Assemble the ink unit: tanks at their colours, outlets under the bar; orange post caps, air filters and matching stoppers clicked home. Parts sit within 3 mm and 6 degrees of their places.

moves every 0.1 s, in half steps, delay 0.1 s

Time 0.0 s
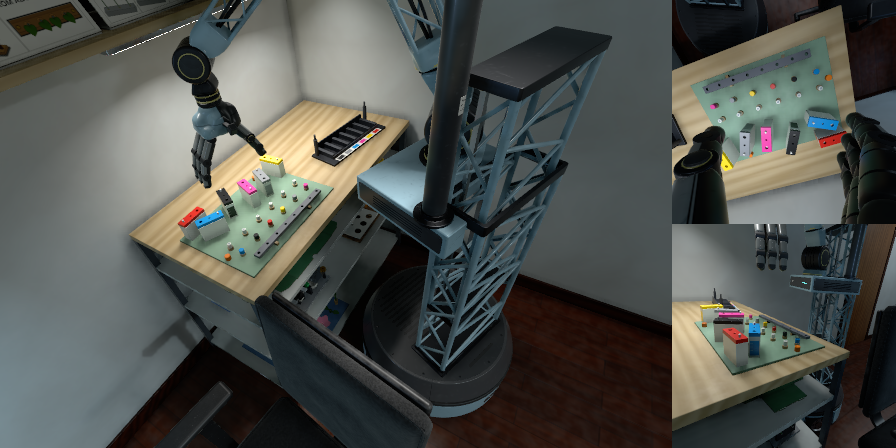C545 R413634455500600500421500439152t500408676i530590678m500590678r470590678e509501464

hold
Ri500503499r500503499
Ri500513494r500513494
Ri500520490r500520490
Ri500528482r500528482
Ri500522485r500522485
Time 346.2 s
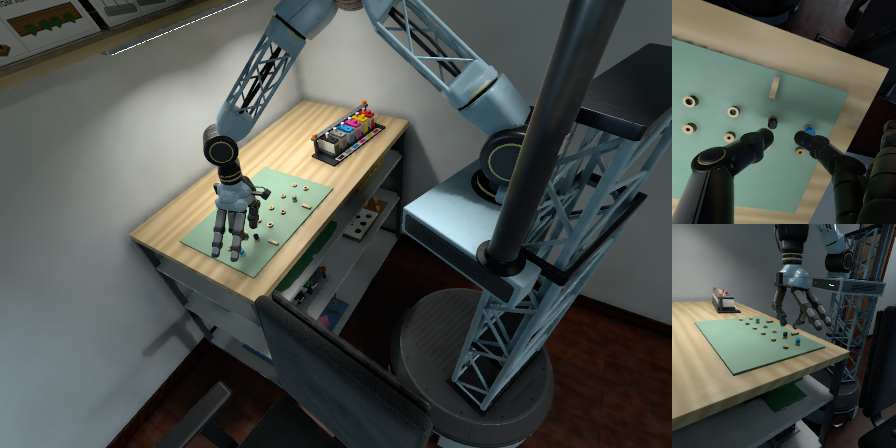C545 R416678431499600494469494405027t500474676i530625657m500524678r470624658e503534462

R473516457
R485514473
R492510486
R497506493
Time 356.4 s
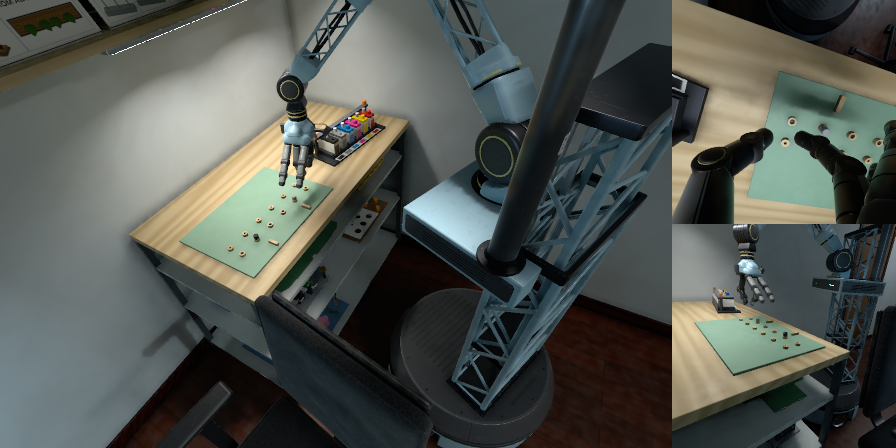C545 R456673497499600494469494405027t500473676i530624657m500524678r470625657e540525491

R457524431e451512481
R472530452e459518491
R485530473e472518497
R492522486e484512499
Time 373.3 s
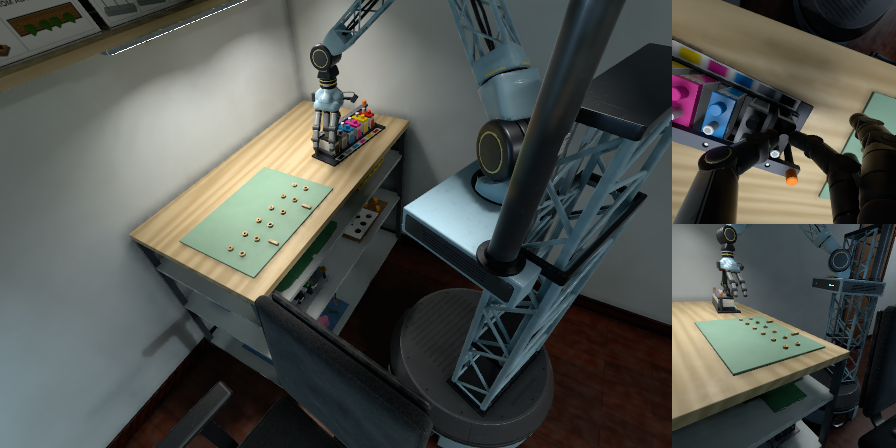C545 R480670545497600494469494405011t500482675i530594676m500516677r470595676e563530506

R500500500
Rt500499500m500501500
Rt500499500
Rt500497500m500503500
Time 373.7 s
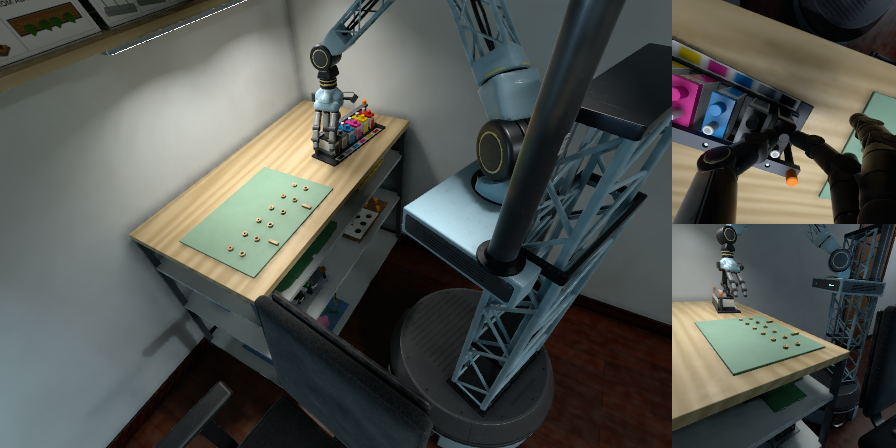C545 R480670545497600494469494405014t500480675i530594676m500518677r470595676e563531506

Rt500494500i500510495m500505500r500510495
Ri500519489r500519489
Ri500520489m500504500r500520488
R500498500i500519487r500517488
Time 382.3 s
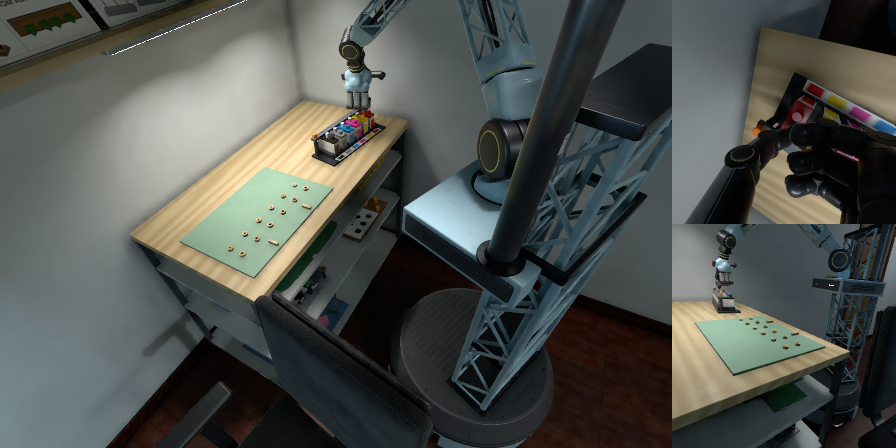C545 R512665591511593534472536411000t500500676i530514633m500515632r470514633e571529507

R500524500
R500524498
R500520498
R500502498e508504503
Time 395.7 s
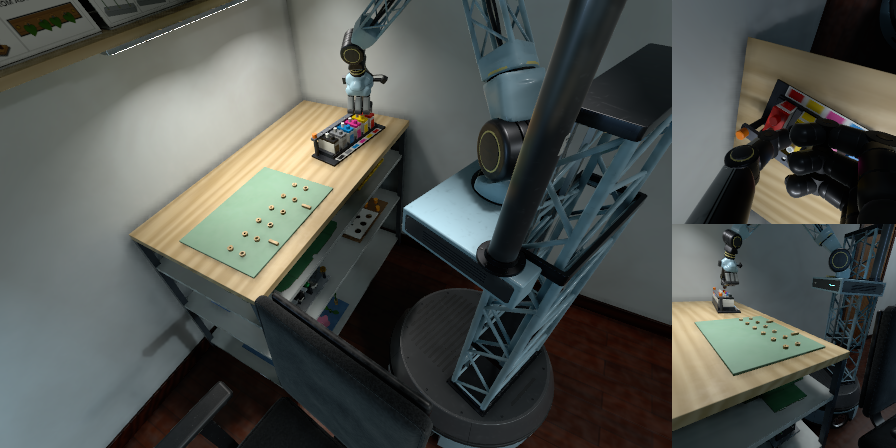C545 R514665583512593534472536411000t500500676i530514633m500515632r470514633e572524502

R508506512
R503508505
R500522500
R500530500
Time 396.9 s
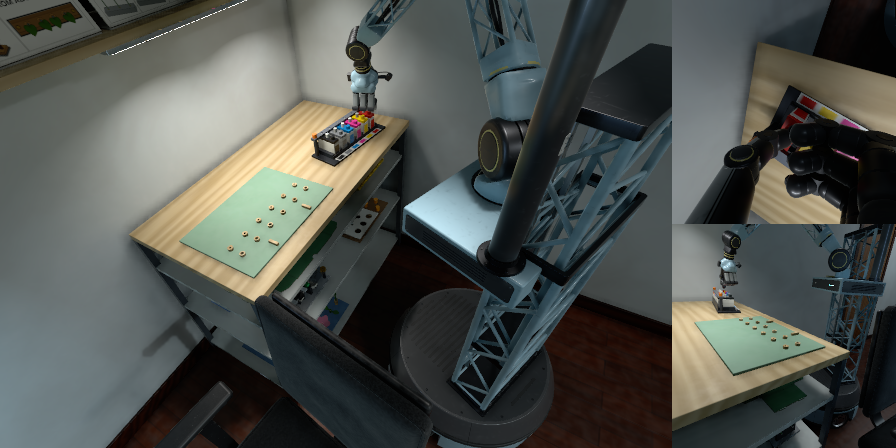C545 R518665587511593534472536411000t500500676i530514633m500515632r470514633e575525504

R500490500
R501478496
R507462485494500501500
R515452470487500504500
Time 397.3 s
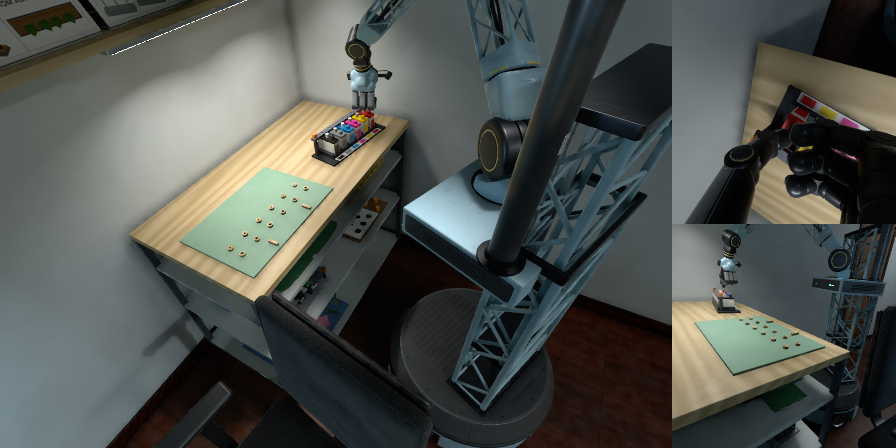C545 R518663587511593534472536411000t500500676i530514633m500515632r470514633e575524503

R528452448481502507500
R533458431476500508500
R537462419472500509500
R537462421470500509500
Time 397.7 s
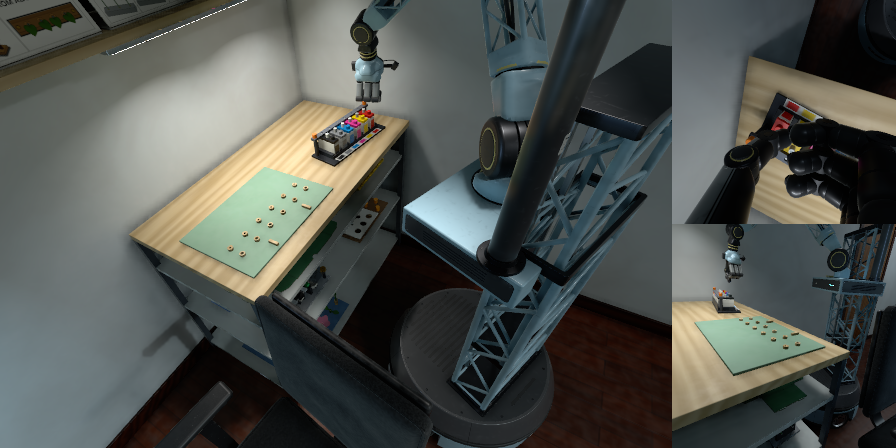C545 R522653576508597523470524408000t500500676i530514633m500515632r470514633e585518497

R535466429472500507500
R529472440475500506500e554492483
R520480457481500505500
R513488474487500504500
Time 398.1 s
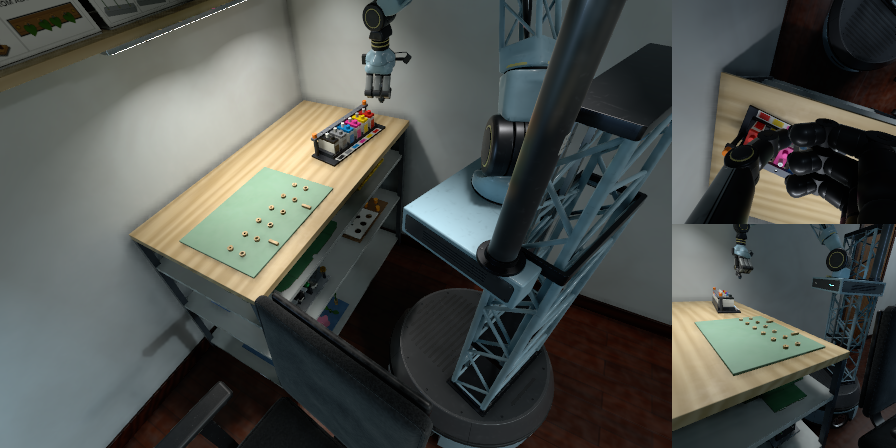C545 R529646561502600505470506405000t500500676i530514633m500515632r470514633e597513490

R504494487
hold
hold
hold
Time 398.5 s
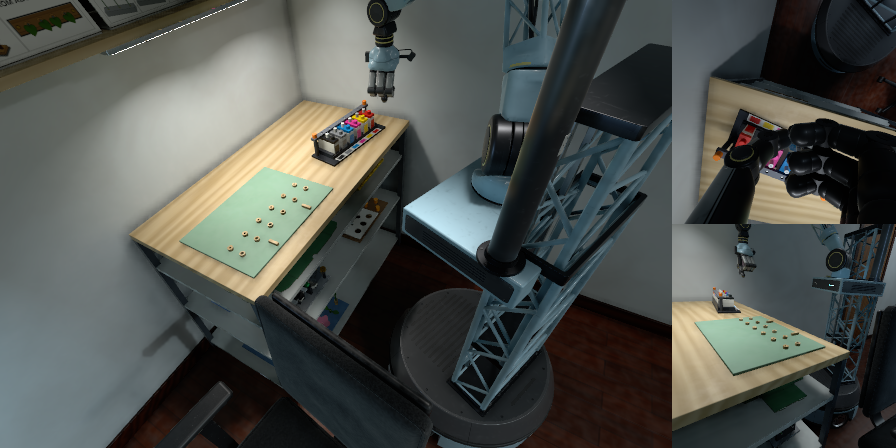C545 R530644557501600500470500405000t500500676i530514633m500515632r470514633e600513489

hold
R489502496
R473506493504500499500
R445510488509500497500
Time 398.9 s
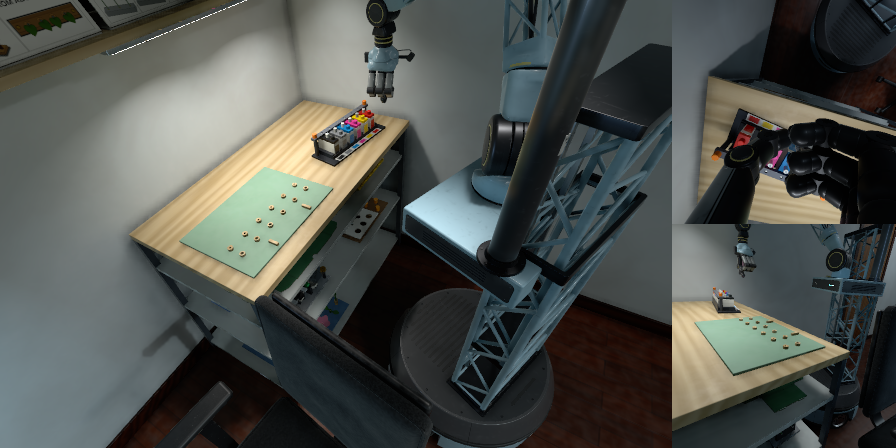C545 R529645557501600500470500405000t500500676i530514633m500515632r470514633e599513490

R422512484513500496500
R404516481515500495500
R394518479518500493500
R392516477519500493500
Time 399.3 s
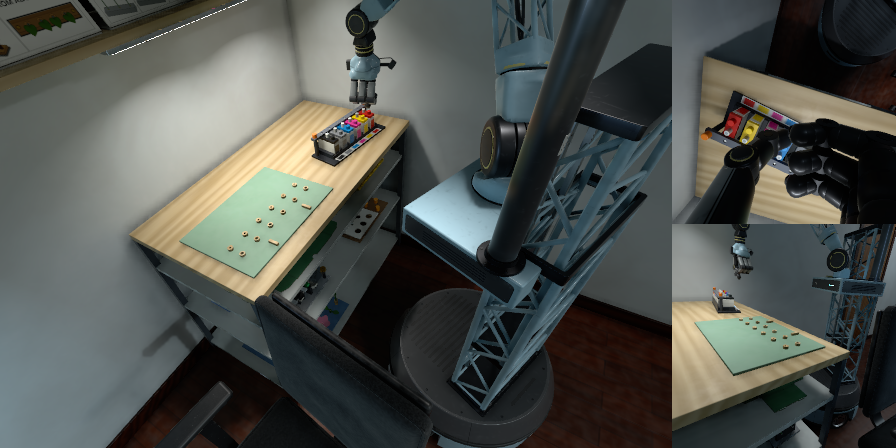C545 R512648554504600509470510405000t500500676i530514633m500515632r470514633e588513490

R394516477519500495500
R396516477519500495500e416514501
R396516479517500495500e414518503
R394520479517500495500e409522500
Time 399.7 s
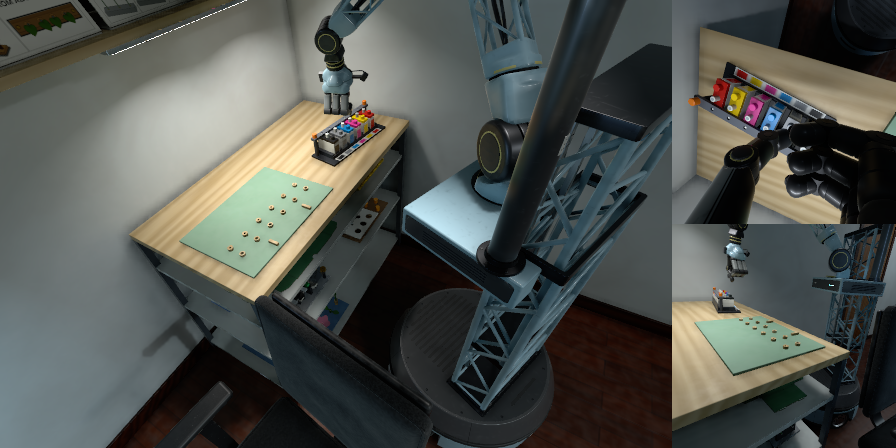C545 R490651550508597522470523407000t500500676i530514633m500515632r470514633e569515491

R394522477517498495500e405526497
R404532481515498497500e413534501
R419542487513500498500e422540506
R445542492
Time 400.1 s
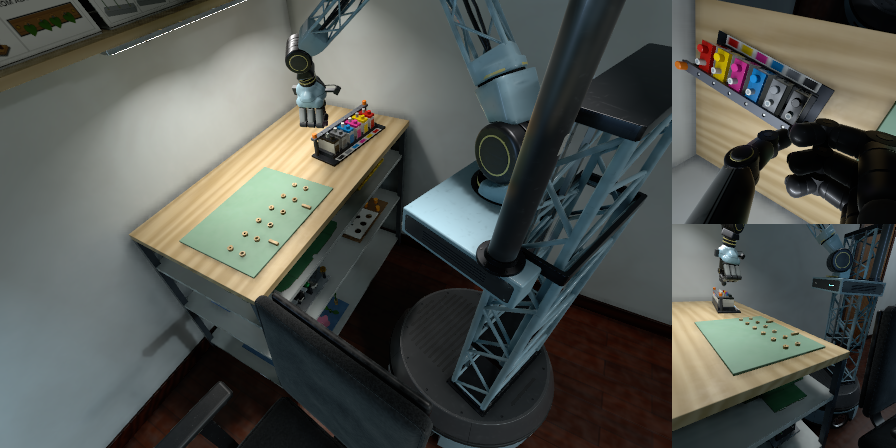C545 R469657546512594532472534410000t500500676i530514633m500515632r470514633e550521491

R466532496
R486516498
hold
hold
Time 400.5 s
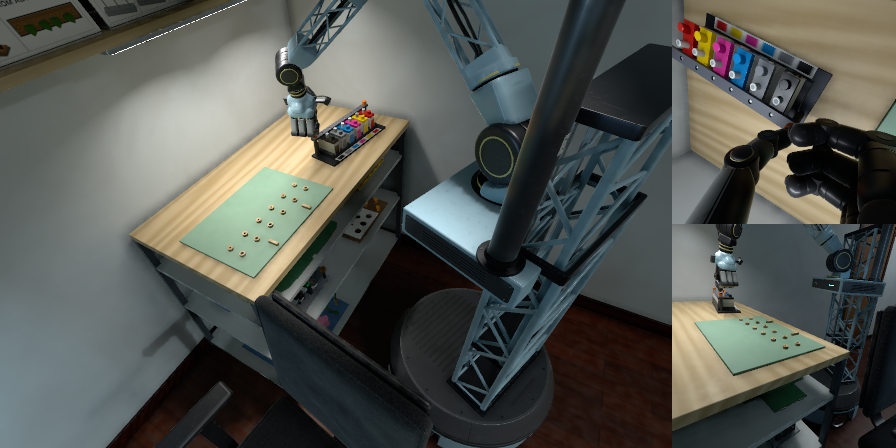C545 R463663545512593534472536411000t500500676i530514633m500515632r470514633e541527493

hold
hold
R502504502
R502508502
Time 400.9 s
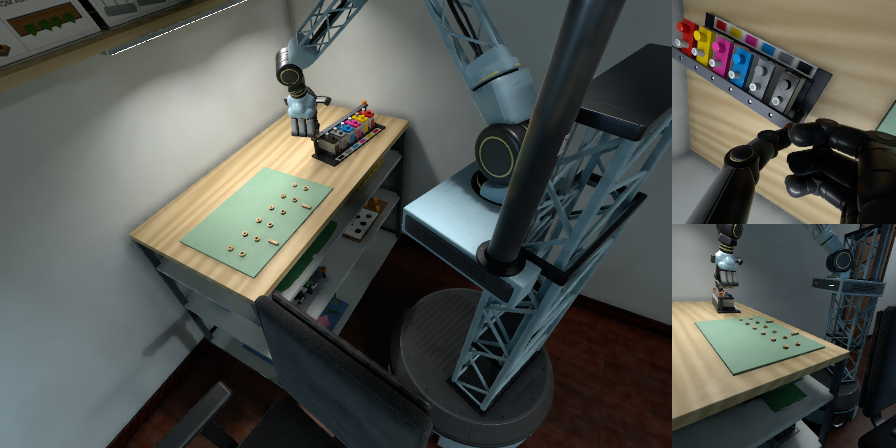C545 R463663545512593534472536411000t500500676i530514633m500515632r470514633e541527493

R500514502
R500518500
R500520498
R500524500
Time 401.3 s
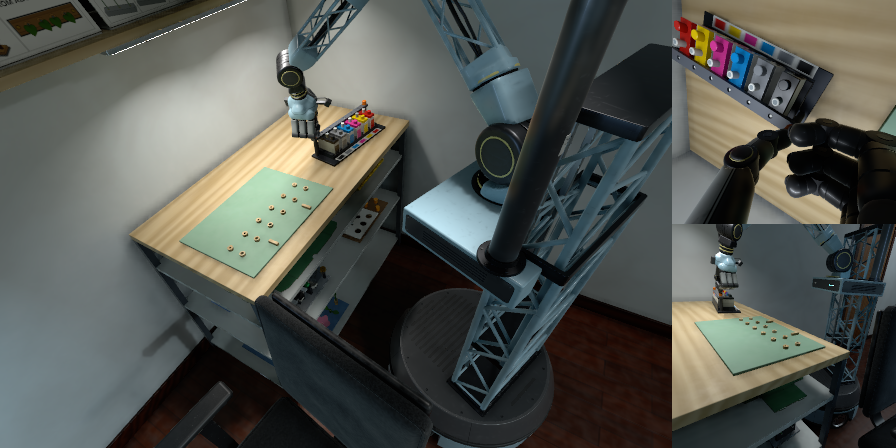C545 R463664545511593534471536411000t500499676i530514633m500515632r470514633e541528493

R500526500t500501500
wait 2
R500522500t500502501
R500514500
R500502500
R500490500t500502501
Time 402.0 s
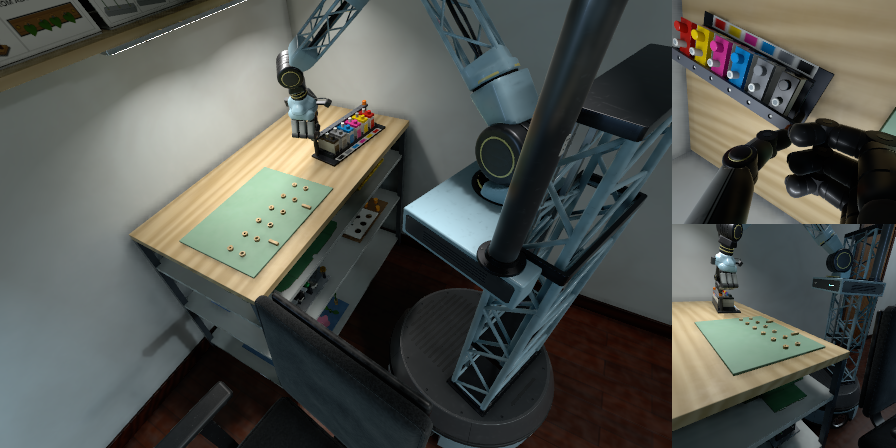C545 R463664545512593534471536411000t500499675i530514633m500515632r470514633e540528493

R500480500
R500480500
Rt500499500
hold
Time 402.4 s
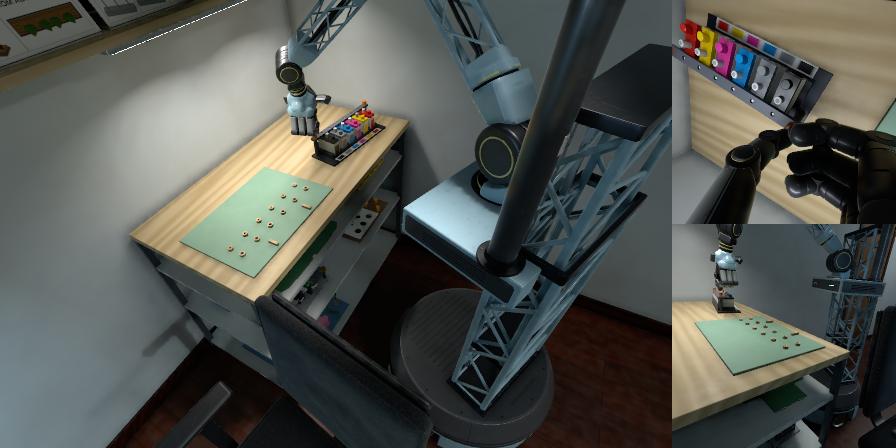C545 R463661545512593534472536411000t500501676i530514633m500515632r470514633e542526492

R500500500
Rt500499500i500501500m500500501
Rt500487505i500508516m500504514r500508516
Rt500457510i500540539m500524538r500540539
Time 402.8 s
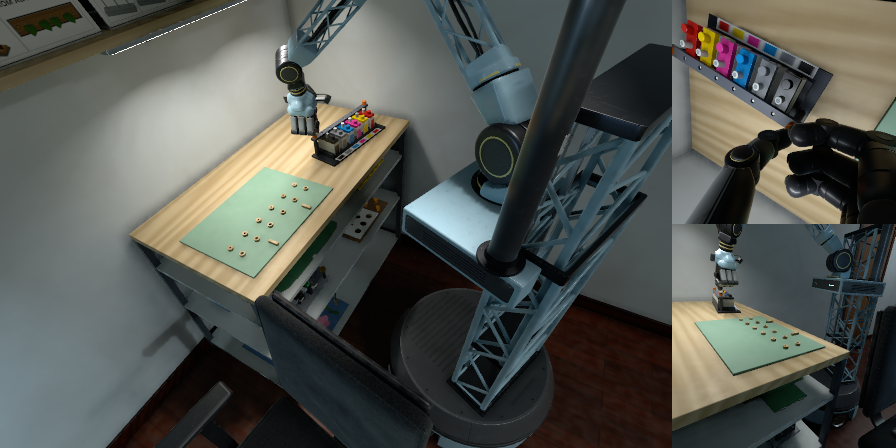C545 R463661545512593534472536411000t500500676i530514633m500515633r470514633e542526492

Rt500431506i500582537m500556545r500582537
Rt500427499i500593513m500567531r500593513
Rt500446493i500574488m500549511r500574488
Rt500463490i500538482m500524499r500538483
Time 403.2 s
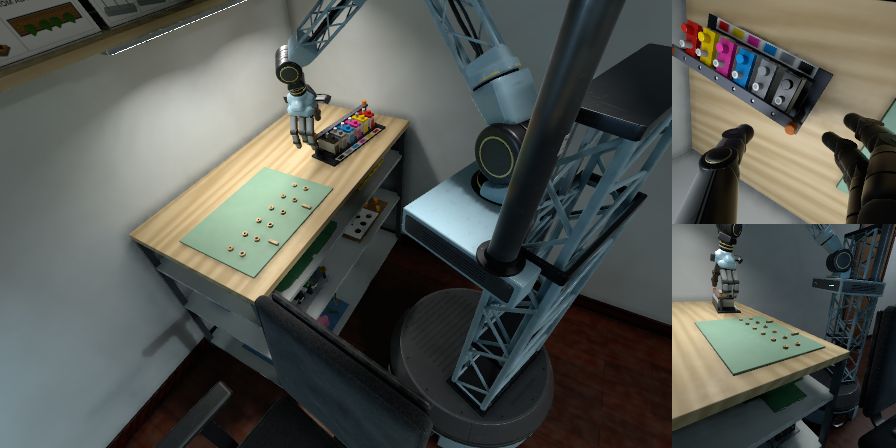C545 R463661545512593534472536411116t500435685i530599672m500574680r470599672e542526492

Rm500510498
Ri500504496r500505496
Rt500497498m500500499
Rt500503499m500494500
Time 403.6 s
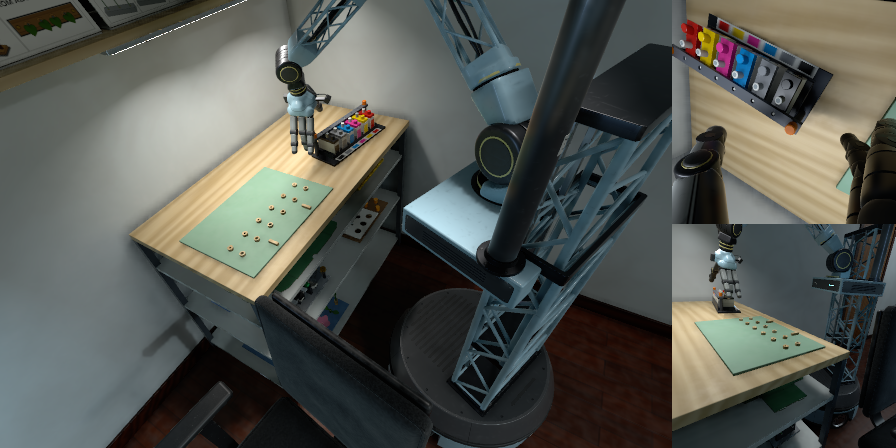C545 R463661545512593534472536411152t500409677i530620661m500590678r470624658e542526492

R502500500500498500500t500507499m500491500
R502500500498496502500t500510500m500490500
R500498500498496502500t500510499m500489499
R500498500496496501500t500509500m500489500
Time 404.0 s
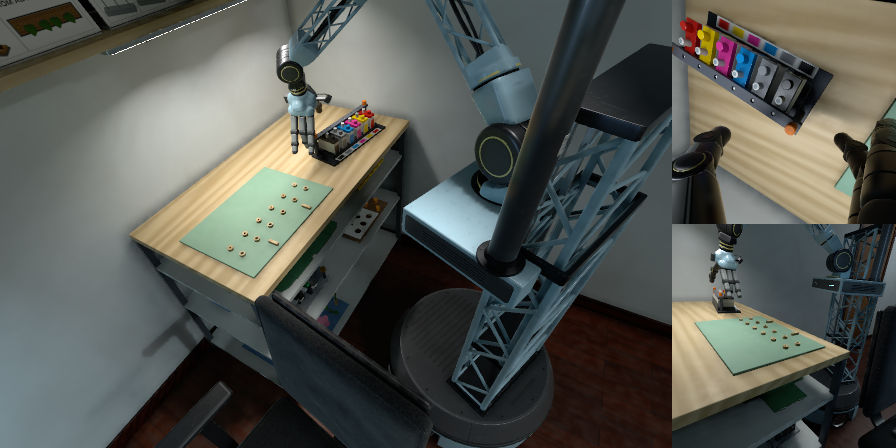C545 R463661545511594533473535410138t500417676i530620661m500578679r470624658e542526493

R500498500494492501500t500508500m500490500
R502500502493490503500t500507500m500490500
R502500502493490503500t500507500m500489500
R500498500491488503500t500507500m500489500
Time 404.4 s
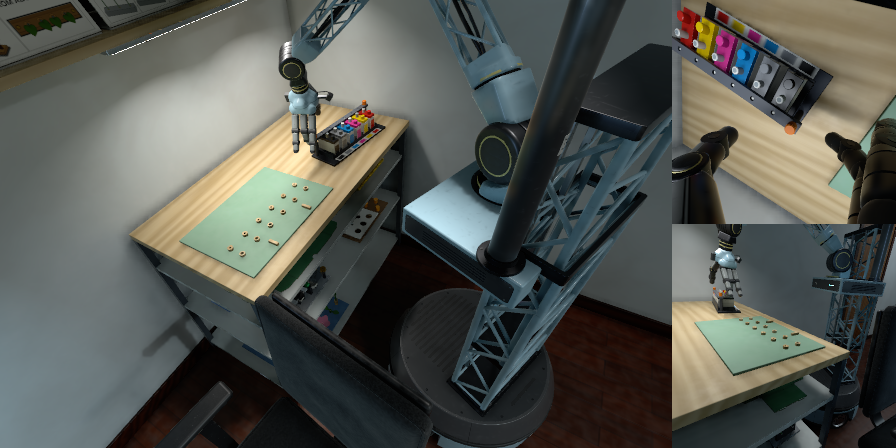C545 R463661546508595530478531408116t500426677i530620661m500566678r470624658e545526494

R500498502489488502500t500508499m500489500
R504498503489486502500t500508499m500488500
R502500502487484502500t500509500m500488500
R500498502487482502500t500509500m500488500
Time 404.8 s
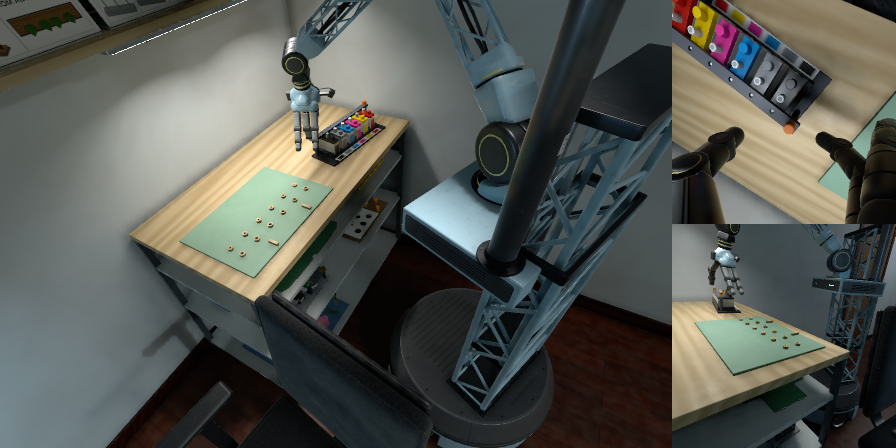C545 R463661546504597524487524404094t500435676i530620661m500552678r470624658e549527497

R501498504487482502500t500509500m500488500
R502498502486482501500t500509500m500488500
R500498502486482501500t500509500m500488500
R501500504486484499500t500509500m500488500
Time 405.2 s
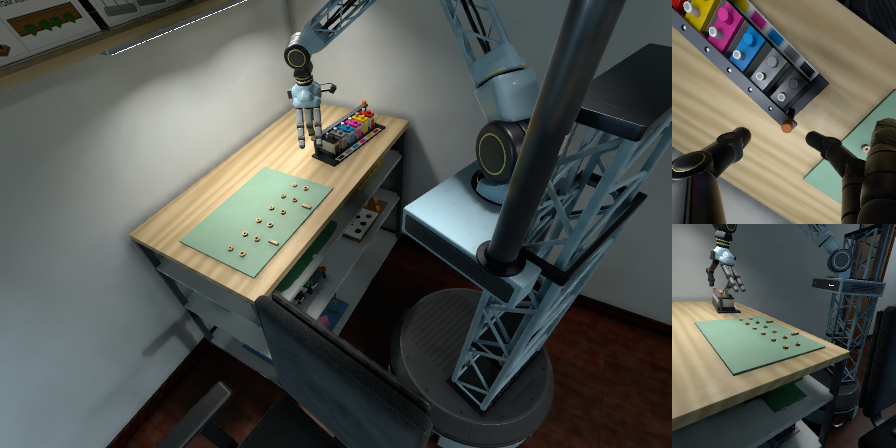C545 R463660546501599514500514401070t500444676i530620661m500538678r470624658e555530503

R502500502488484500500t500510500m500489500
R500502500488484500500t500511500m500495500
R500500502490486500500t500512500m500495500
R500502502490488498500t500512500
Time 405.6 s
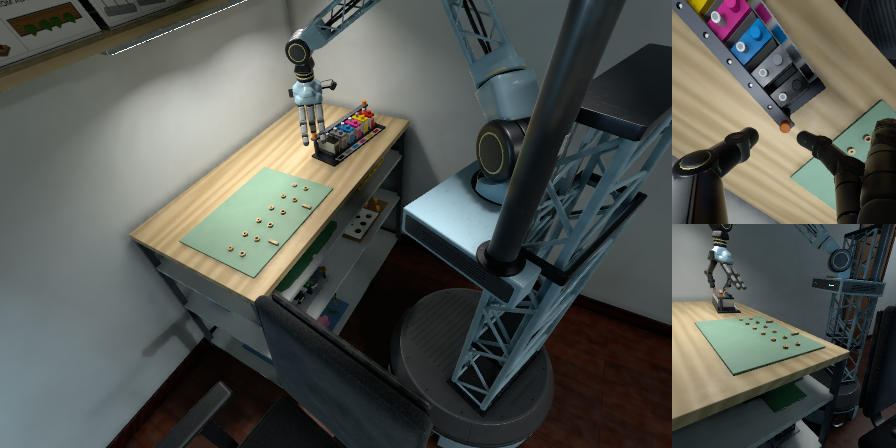C545 R463660546499600506512506401049t500455676i530620661m500527678r470624658e558535508

R500504502492490499500t500512500m500498500e510522522
R500504502494492499500t500512500
R502506502494492499500t500506498i500504497m500491497r500499500
R500506500496494499500t500501500i500505496m500500499r500501499
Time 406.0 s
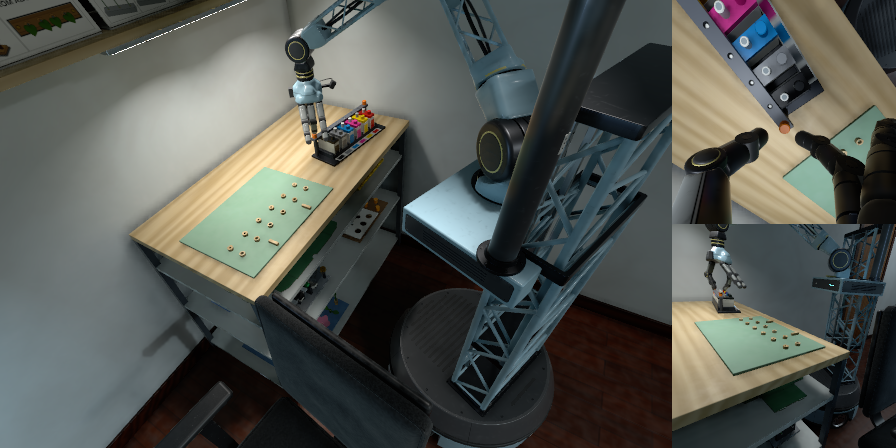C545 R463661546500600500519500402033t500468676i530620661m500525678r470624658e560539512

R500508500t500502500m500501500
R500506500t500504500i500502498m500498500r500503497
Rt500512497i500498502m500485495r500499500
R500502500498498500500t500502500i500502498m500502501r500503497
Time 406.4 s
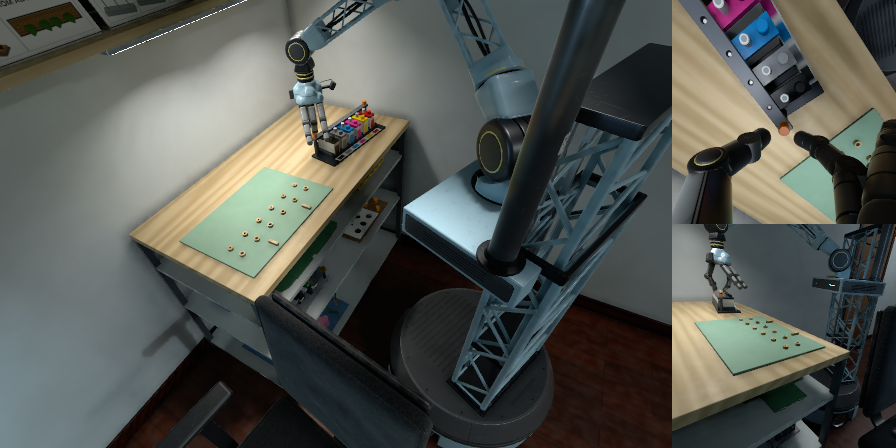C545 R463662546501600499521499402027t500471676i530623659m500522677r470622660e560541514

hold
R500500500500500500500r500505496
Rt500498501r500505496
Rr500505496
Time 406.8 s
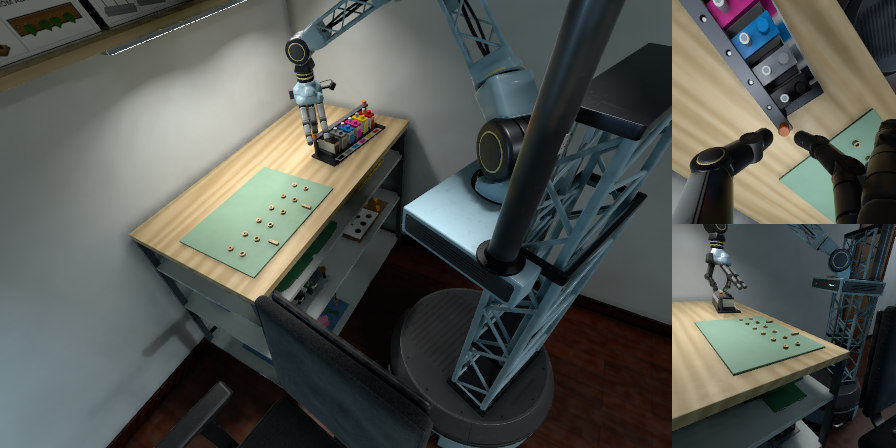C545 R463663546501600498521498402028t500473676i530622659m500524678r470621660e560541514

Rr500503497
hold
R500500500
hold
hold
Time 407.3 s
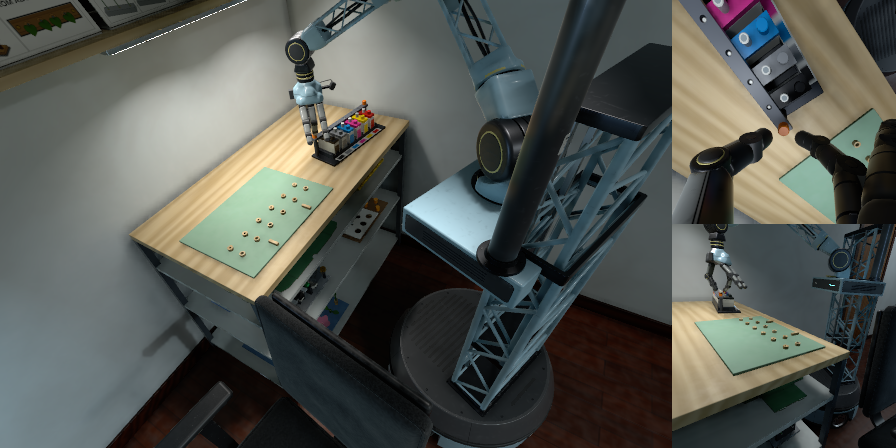C545 R463663546501600498521498402029t500472676i530622659m500525678r470625657e560541514

R500510500
R500520500t500502500m500498500
R500526500t500506500m500494500
R500522498t500509500
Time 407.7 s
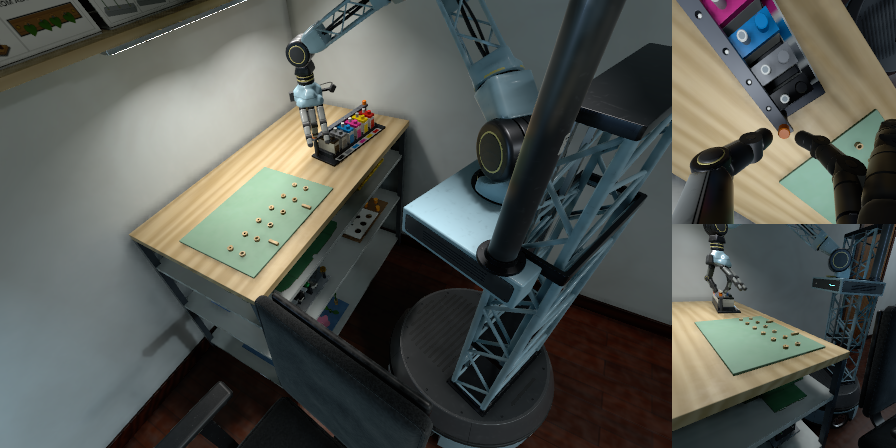C545 R463665546501600498521498402028t500473676i530622659m500524678r470625657e560542514

R500514498t500505500m500494500
Rt500505500m500494500
Rt500501499i500502498m500497499r500499501
Rt500503499i500499500m500496498r500495504
Ri500497502r500493506
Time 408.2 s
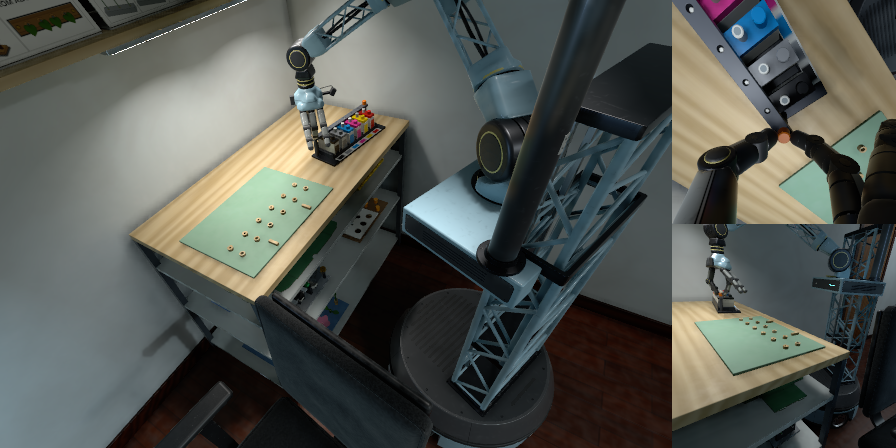C545 R463668546501600498521498402015t500480676i530622659m500518679r470625657e559543515

Rt500504499i500497502m500495498r500493506
Rm500495499r500493506
Ri500502498r500493505
Rr500495503
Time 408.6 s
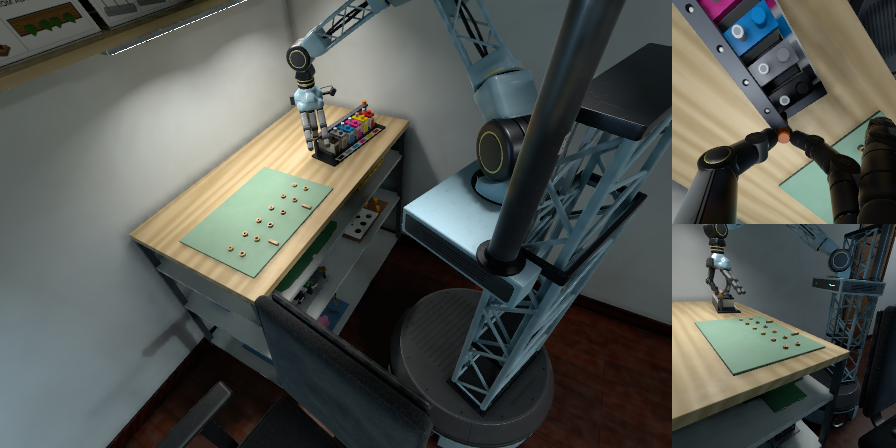C545 R463668546501600498521498402014t500480676i530614666m500518678r470617663e559543515

R500498500i500504497
R500496500r500498501
R500494500
R502494500
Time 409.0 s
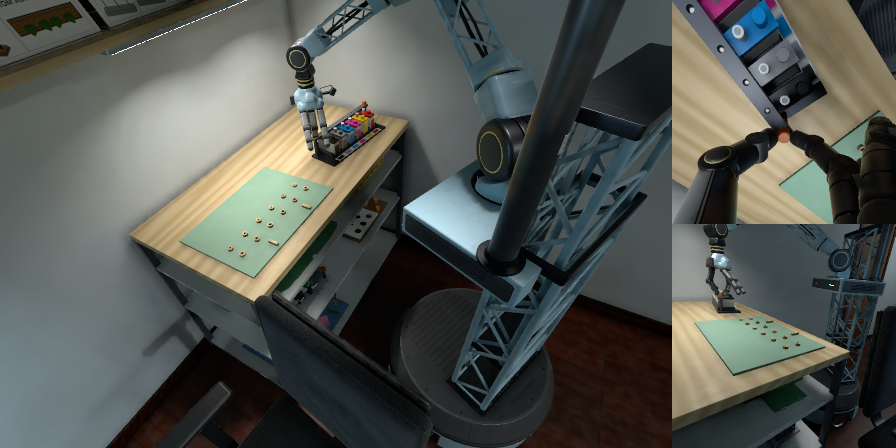C545 R463668546501600498521498402014t500480676i530614666m500518678r470612667e559543515

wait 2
R500498500
hold
Rt500502499i500502499m500496498
Rt500501500i500501500m500499500
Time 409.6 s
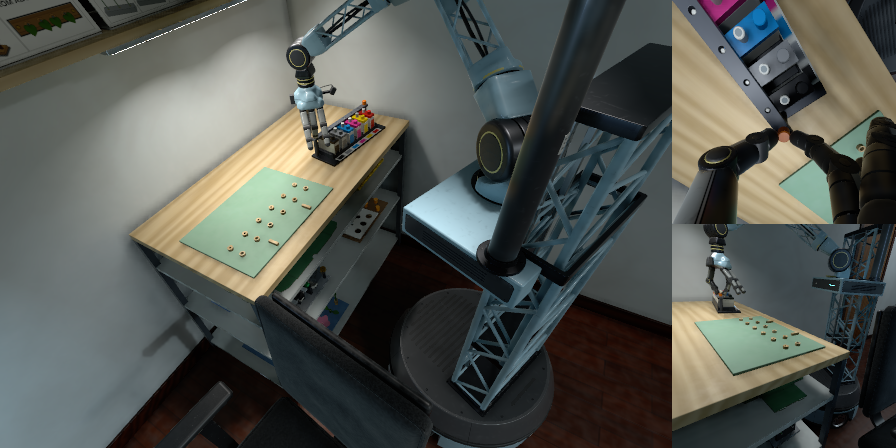C545 R463667546501600498521498402014t500481676i530614666m500518678r470611667e559543515

R500500500t500499500m500501500
hold
Rt500499500i500499501m500501500
Rt500498500m500501500
Rt500496500m500503500
Rt500493500i500503497m500506500r500504497
Rt500495500i500507494r500509494
Ri500508493r500510493
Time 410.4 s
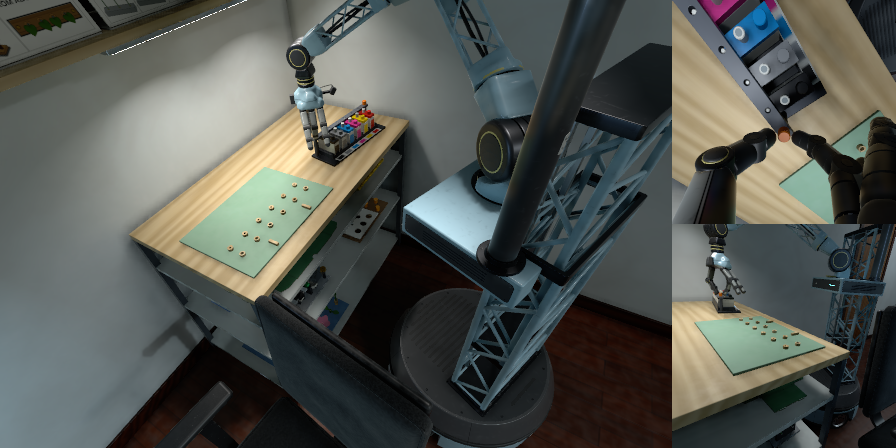C545 R463667546501600498521498402021t500476676i530615666m500521679r470611667e559543515

Ri500507494m500502499r500509493
Rt500499500i500505496
Rr500504497
hold
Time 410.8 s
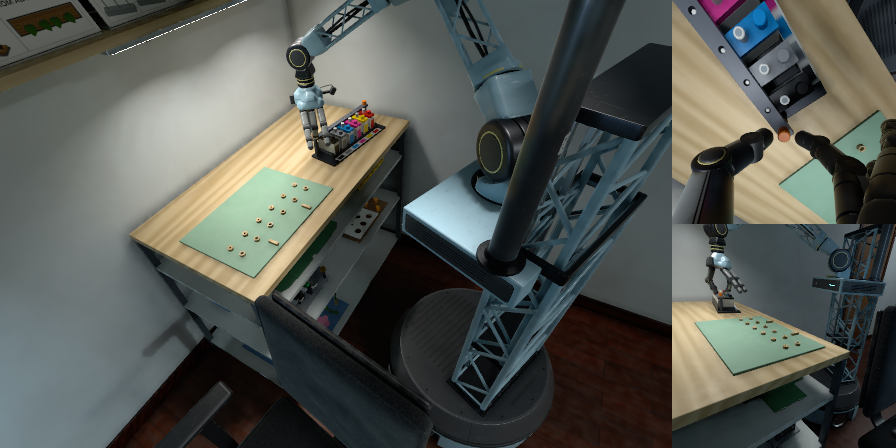C545 R463667546501600498521498402028t500473676i530623658m500525678r470622659e559543515

hold
R500490500
R503478496t500498500m500502500
R512464488t500494500m500505500
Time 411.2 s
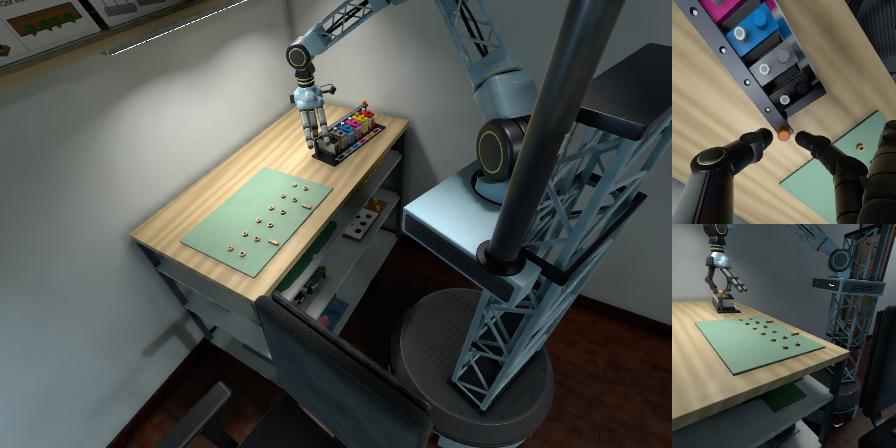C545 R463666546501600498521498402029t500473676i530624657m500525678r470625657e559543515

R525454474t500491500m500508500
R543452455t500489500m500510500
R555456441502500500500t500488500m500512500
R562460436t500488500m500512500
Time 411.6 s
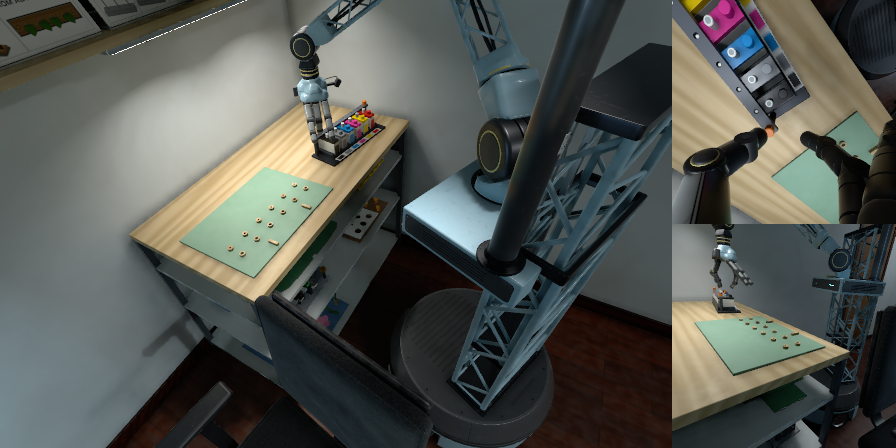C545 R469657539500600499521499402047t500464676i530624657m500534678r470625657e564534510

R560462436t500488500m500512500e553442453
R553466440t500487500m500512500e548452458
R548472450t500487500m500512500
R533480465t500487500m500512500
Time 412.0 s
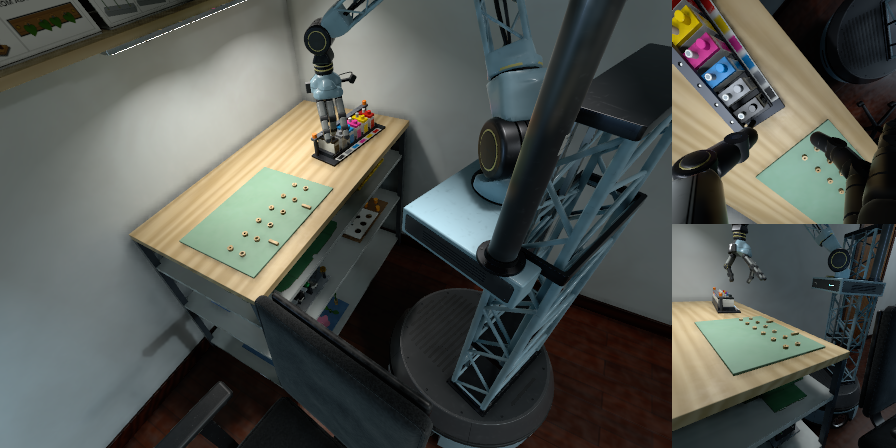C545 R481649526500600500521500402074t500451676i530624657m500548678r470625657e575521499

R520488479t500487500m500512500
R510496492t500487500m500512500
R503498496500500500500t500487499m500512500
Rt500487500m500512500
